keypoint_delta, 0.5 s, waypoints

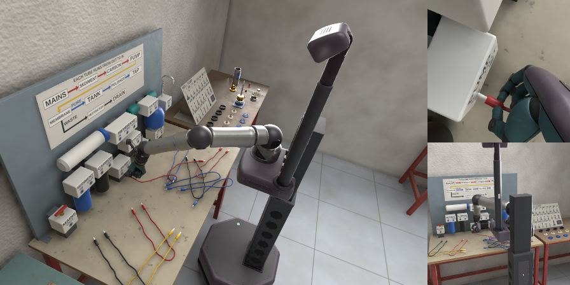R -304 1107 1027, -55 71 -44, 25 64 73, 0, tips 19 36 106, 18 57 108, 6 45 62, -10 43 56, -22 42 51. Base. Camera 1161, 9 62 78, 99 -14 0

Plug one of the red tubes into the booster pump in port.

R496500502501502503499497497t504528477i508468470m500499501r500500500l501499501 B500500500
